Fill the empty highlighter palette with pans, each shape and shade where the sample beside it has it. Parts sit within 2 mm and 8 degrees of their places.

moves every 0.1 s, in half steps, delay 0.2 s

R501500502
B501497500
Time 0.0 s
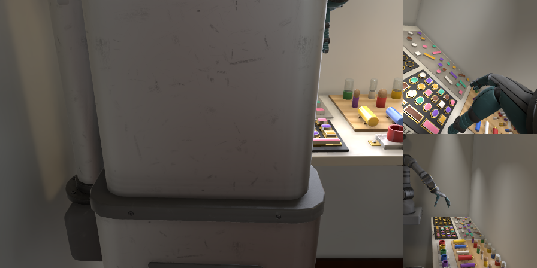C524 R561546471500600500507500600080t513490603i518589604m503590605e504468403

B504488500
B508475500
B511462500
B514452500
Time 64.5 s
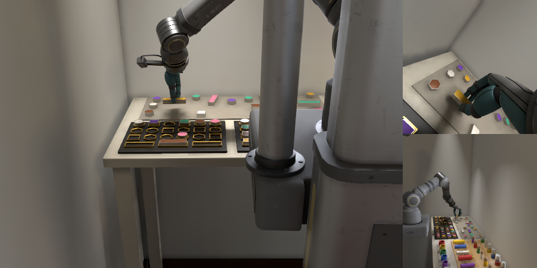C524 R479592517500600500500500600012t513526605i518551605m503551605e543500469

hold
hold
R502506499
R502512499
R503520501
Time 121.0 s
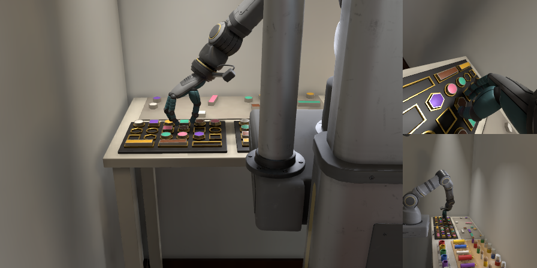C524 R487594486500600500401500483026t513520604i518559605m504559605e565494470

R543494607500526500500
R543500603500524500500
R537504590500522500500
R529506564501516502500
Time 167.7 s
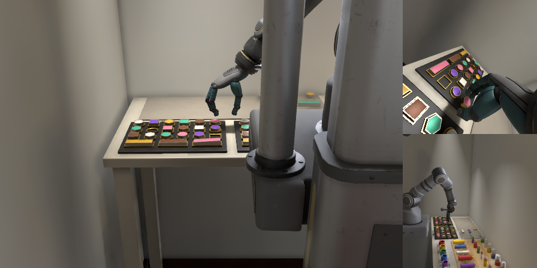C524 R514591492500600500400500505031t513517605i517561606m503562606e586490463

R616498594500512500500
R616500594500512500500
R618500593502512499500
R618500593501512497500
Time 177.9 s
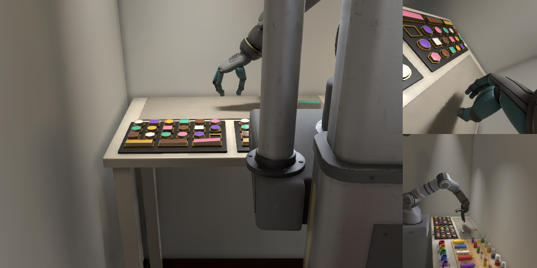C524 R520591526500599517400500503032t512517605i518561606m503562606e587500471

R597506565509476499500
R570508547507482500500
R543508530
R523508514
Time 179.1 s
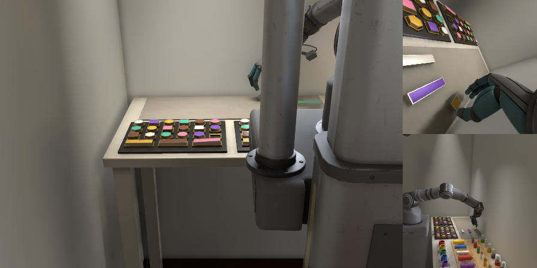C524 R543594543495597524402500481032t512517605i518561606m503562606e596514474

R502532499t500506500i500493500m500494500
R502524499i500493500m500494500
Rt500505500i500493499m500493499
R500506500t500505500m500493499
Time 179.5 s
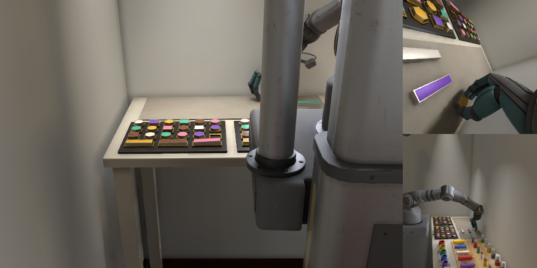C524 R543599543495597524402500480024t512521605i518557606m503558606e596517475

Rt500501499i500497499m500498499
Rt501505498i500496499
Rt501510497i499493498m500498498
Rt501512497i499492498m500497499
R502498499
R502488499
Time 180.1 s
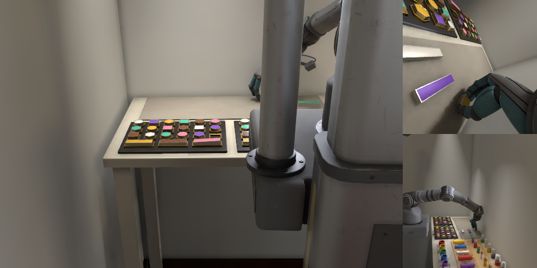C524 R543600543495597524402500480019t512522604i518554605m503555605e596518475

R502474499
R496458493500504500500m501496499
R491448485500512500500
R480454470500524500500
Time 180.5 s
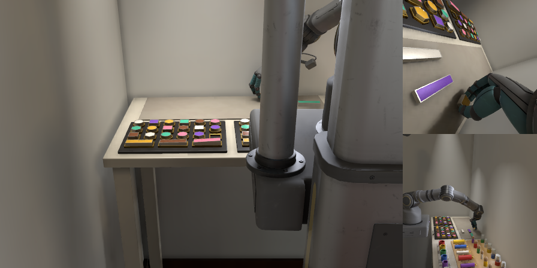C524 R543598543495597524402500481019t512523604i517554606m503555605e596517475

R474468457500534500500
R467482445500542500500
R463492438498548501500
R461498435498550501500
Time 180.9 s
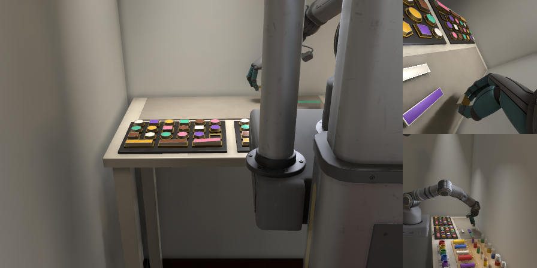C524 R540592538498597524400500493018t512523604i517553606m504554605e597509471

R463500434498550501500
R463500434500550500500
R463500434500550500500
R461500435500552500500
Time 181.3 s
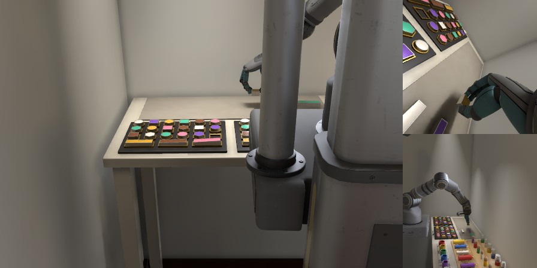C524 R534591528505597523402500520018t512523604i517553606m504554605e595498465

R461500435500552500500
R462498436500552500500
R464498435500550500500
R464498435500550500500e410458466
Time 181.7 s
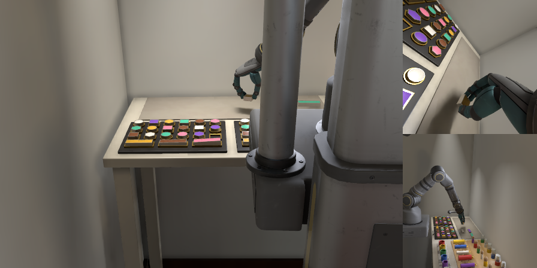C524 R528592518511597521412500547018t512523604i517553606m504554605e585488461

R464498435500550500500e414468465
R464498435500552500500e420476468
R465498437500552500500
R465500437499552498500
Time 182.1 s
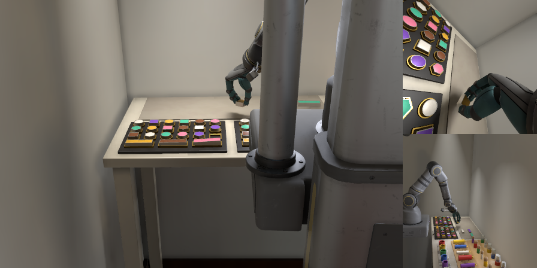C524 R522591507516597517428500569018t512523604i517553606m504554605e571480456

R465500437499552498500
R464500435499552498500
R464500435499552498500
R463500434499552498500
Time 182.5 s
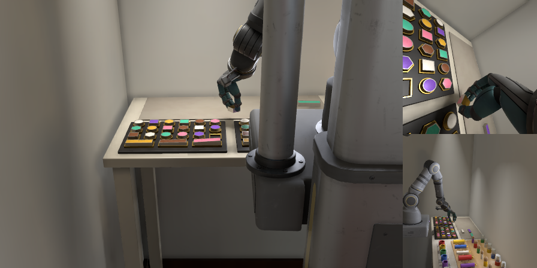C524 R517591497520597512450500586018t512523604i517553606m504554605e560478452

R464500435500552500500
R464500435500550500500
R467500436500550500500
R471504443499544498500
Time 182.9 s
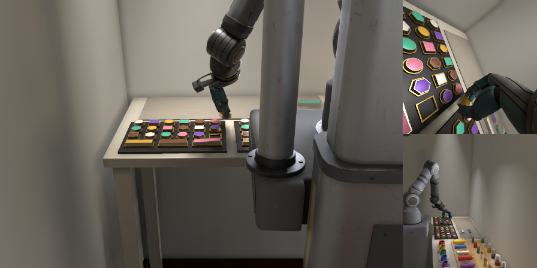C524 R511591487523597506476500597018t512523604i517553606m504554605e553479451

R476506452497536499500
R483512468499524498500
R491514482500514500500
R496516493
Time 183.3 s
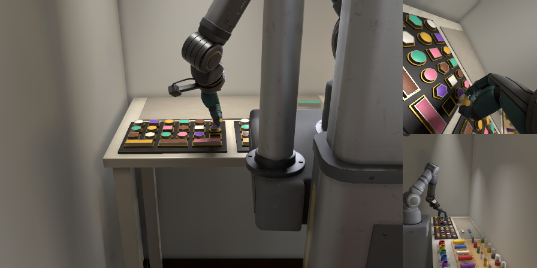C524 R506592478524597500499500600018t512523604i517553606m504554605e546483453

R501514497
R500510500
R501506502
hold
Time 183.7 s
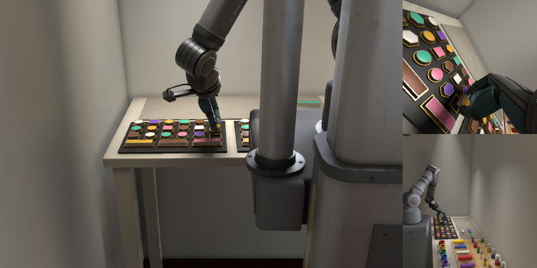C524 R505594476524597499503500600018t512523604i517553606m504554605e543485455

hold
hold
R503506501500502500500
R502512503
R502518503
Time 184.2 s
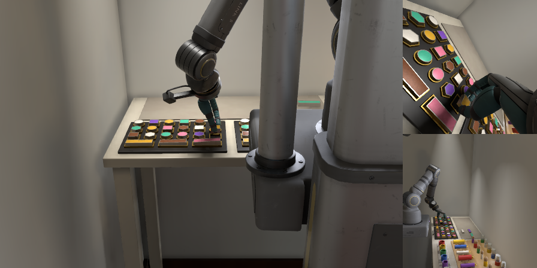C524 R505595476524597499503500600018t512523604i517553606m504554605e542486455

R501518502t502508498i500494498m499498499
R503514501t501503500i500498500m500499500
R503510501t500499500i500501500m500501500
Rt499499500i500501500m501502500
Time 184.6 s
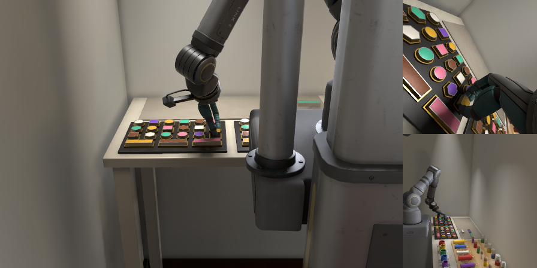C524 R505598477524597499504500600019t513522604i518553606m503554605e541488456

Rt499498500i500502500m500502500
Rt500498500i500503500m500503500
Rt500497500i500503500m500503500
hold
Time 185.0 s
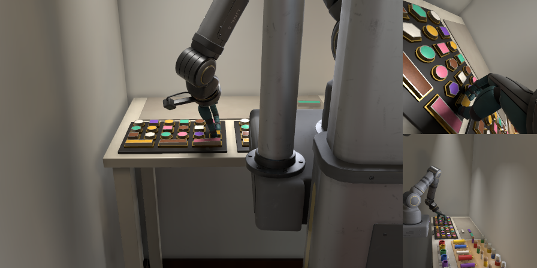C524 R505599477524597499504500600023t512520605i518555606m504556606e540488457

hold
Rt500500499i500502500m500501500
Rt500501500
R502486499
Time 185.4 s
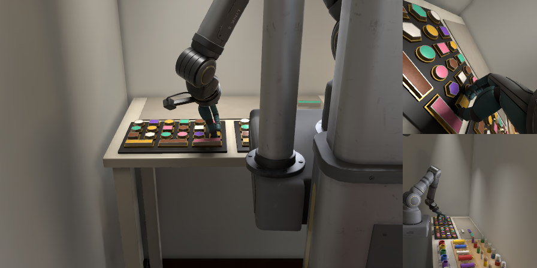C524 R505599477524597499504500600028t512518605i518558606m504559606e540488457

R502468499499500503500
R502442496500500504500
R501420490501500509500t500498500i500503500m500503500
R501404478500500516500t501493500i500508500m500508500
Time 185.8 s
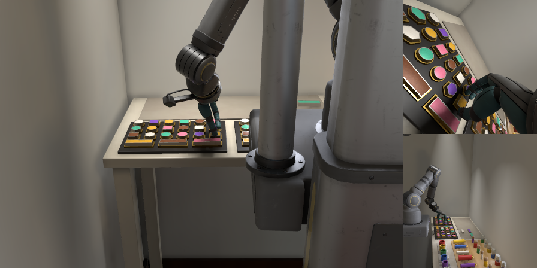C524 R505596477524597499504500600028t512519604i518559606m504559606e541487456

R502398468500500523500t501487500i500513500m500513500
R504406460500500528500
R505424457501500530500t500492500
R504452463501500525500
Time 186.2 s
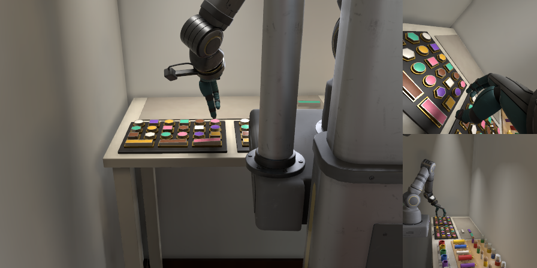C524 R505582473515599499504500600045t513511605i518568606m504568606e550477446

R502474473500500519500
R502490485500500512500
R502496492
hold
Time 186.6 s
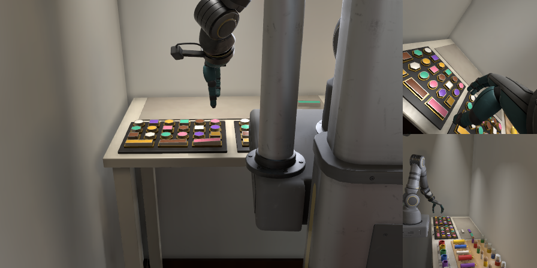C524 R505574467502600500504500600054t513505605i518573606m504572606e557470428

hold
hold
R506510506498504501500
R512522512498510501500
R527540526500522500500
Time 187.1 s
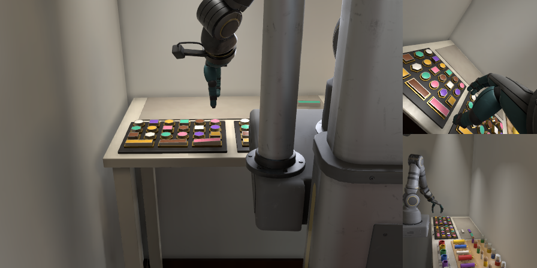C524 R504574467500600500504500600054t513505605i518573606m504572606e558469426

R539556537500532500500
R543568542500536500500
R539574537500532500500e473542600
R530568526501522502500e474542585
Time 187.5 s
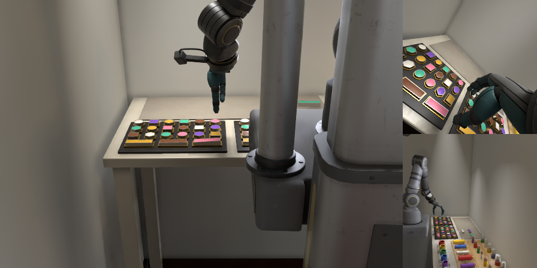C524 R507579470500600500513500599054t513505605i518573606m504572606e556471433

R518556515
R509536507501506502500
R504520502
hold
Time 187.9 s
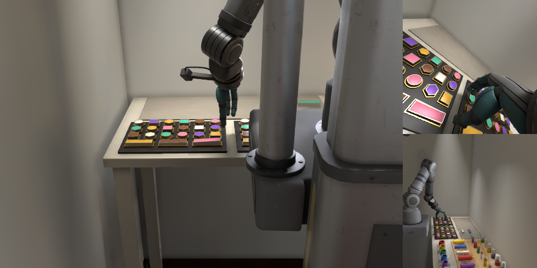C524 R512590474499600500527501596054t513505605i518573606m504573606e552477447

hold
hold
hold
R503512501
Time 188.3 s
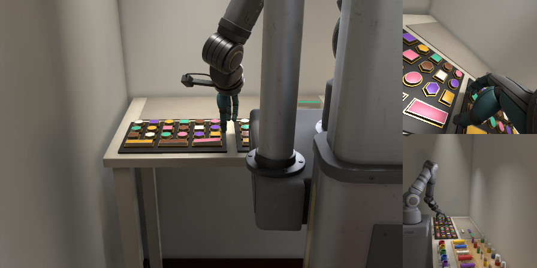C524 R513592475499600500528500596054t513505605i518573606m504573606e550479450

R504524502
R502528503
R502526503
R498516501
R495508499
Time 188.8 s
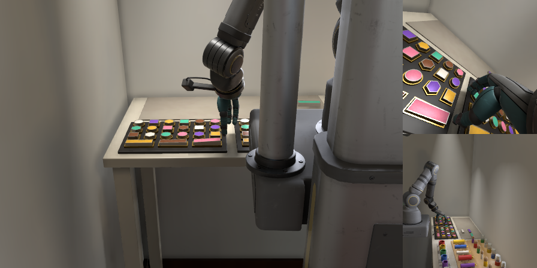C524 R513595475499600500528501596054t513505605i518573606m504573606e549481452

R493502500
R492500498
R493500500
R495500499
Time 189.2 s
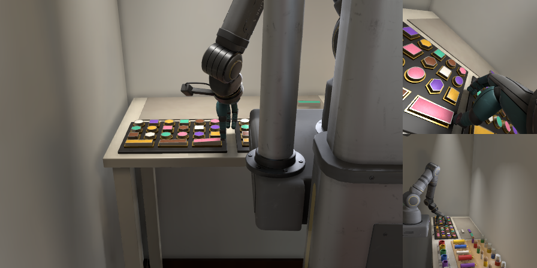C524 R512597475499600500528501596054t513505605i518573606m504573606e548483454

hold
R499496498
R500488500
R500478500
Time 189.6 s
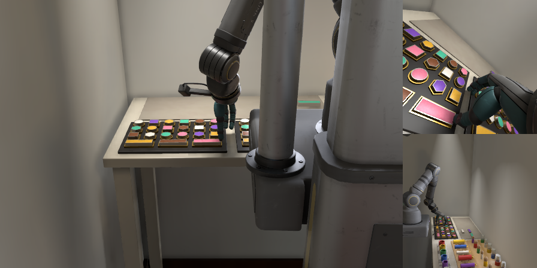C524 R511597475499600500528500596054t513505605i518573606m504573606e547483454

R503480501
hold
R503494501
hold
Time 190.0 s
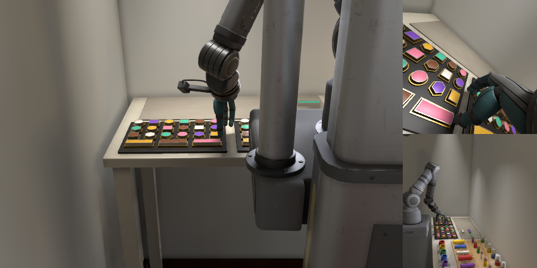C524 R511595474499600500528500596054t513505605i518573606m504573606e548482453

hold
hold
hold
R501498502
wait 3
R501484502
R500468500
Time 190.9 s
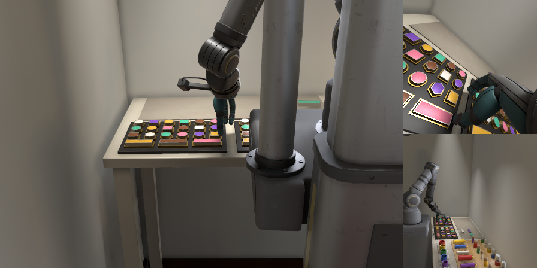C524 R511594475499600500528500596054t513505605i518573606m504573606e548481452

R497442495
R492420486501500497500
R484404473
R475398462
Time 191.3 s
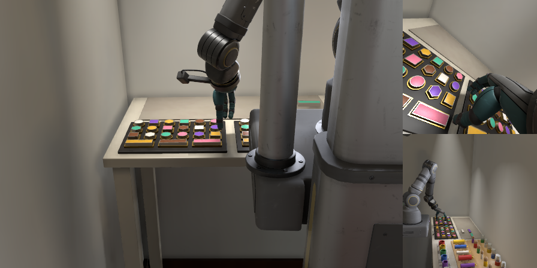C524 R510589474499600500528500596054t513505605i518573606m504573606e550478449

R474408460
R478424464
R486452476
R492474486
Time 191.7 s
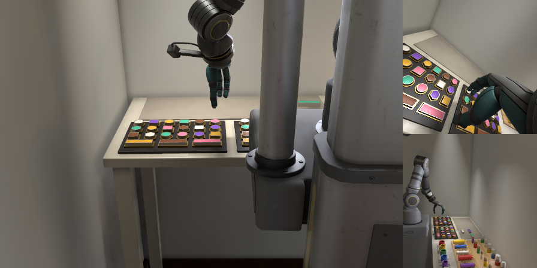C524 R507574469500600501528499596054t513505605i518573606m504573606e556471434

hold
hold
hold
hold
